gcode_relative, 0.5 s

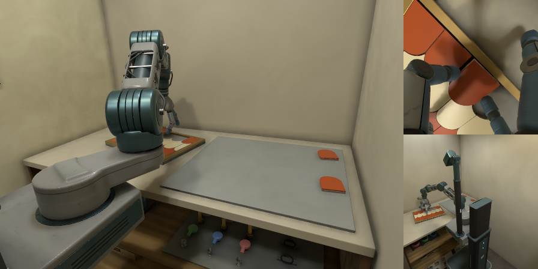R 656 191 48, 2 12 -99, -22 -97 -12, 51, tips 0 -35 157, 101 0 154, 0 36 157, -108 0 151. Base. Camera -218 -453 379, 84 43 -33, 43 -90 -5

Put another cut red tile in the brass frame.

G91 G1 X-1.8 Y2.9 Z-8.4 A0.0 B0.0 C0.0 S36.5
